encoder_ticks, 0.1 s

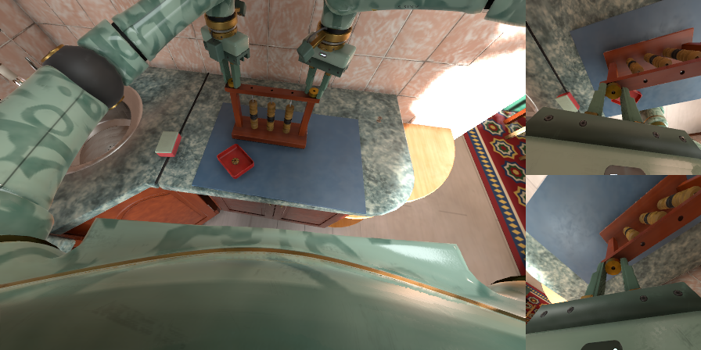R joints 109 18 -115 75 137 -89 108, 537 -109 224, 0 1 -100, 51 86 1, 26. L joints 81 17 -65 68 118 -132 -120, 561 126 226, 0 0 -100, -56 -83 0, 26. Torso joints 426. Base. Camera 101 5 561, 44 3 -90, 7 -100 0
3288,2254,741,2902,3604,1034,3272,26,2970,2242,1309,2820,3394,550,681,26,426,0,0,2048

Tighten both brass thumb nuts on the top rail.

3291,2252,738,2904,3604,1031,3280,0,2969,2240,1306,2820,3393,548,682,0,426,0,0,2048
